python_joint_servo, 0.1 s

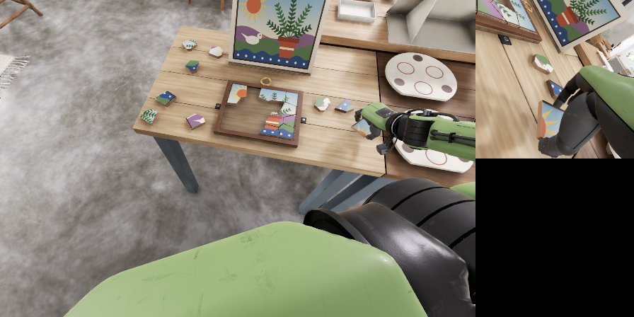R joints -44 80 95 -13 68, 385 -529 49, 13 -23 -96, 99 9 12, 34, tips 15 13 124, 15 80 125, 7 44 63, -10 42 56. Torso joints 746. Base. Head -17 64. Camera 109 -19 680, 42 -13 -90, -30 -95 0
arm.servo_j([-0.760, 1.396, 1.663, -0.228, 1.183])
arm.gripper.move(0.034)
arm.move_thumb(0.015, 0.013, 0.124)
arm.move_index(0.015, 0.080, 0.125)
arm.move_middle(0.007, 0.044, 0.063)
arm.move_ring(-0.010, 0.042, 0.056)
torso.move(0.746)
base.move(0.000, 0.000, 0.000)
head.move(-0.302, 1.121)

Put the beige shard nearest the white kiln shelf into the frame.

arm.servo_j([-0.669, 1.265, 1.771, -0.535, 1.226])
arm.gripper.move(0.018)
arm.move_thumb(0.015, 0.026, 0.123)
arm.move_index(0.016, 0.068, 0.124)
head.move(-0.303, 1.121)
